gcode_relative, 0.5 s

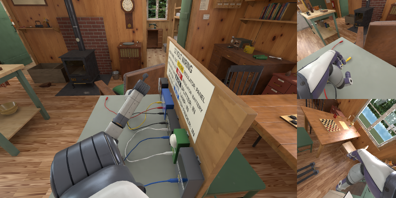R 428 -489 496, 0 0 -100, 100 0 0, 96, tips 15 -12 123, 21 106 124, 4 106 125, -13 107 122, -28 104 102. L 389 712 90, 40 26 -88, 59 -81 2, 15, tips 18 -26 106, 17 -69 107, 6 -44 74, -10 -40 66, -21 -39 60. Base. Head 58 35. Camera 96 74 580, 43 69 -57, 85 -53 0

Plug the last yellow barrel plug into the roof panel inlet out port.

T2 G91 G1 X-30.0 Y49.0 Z-48.1 A2.5 B-1.1 C19.9 S15.6
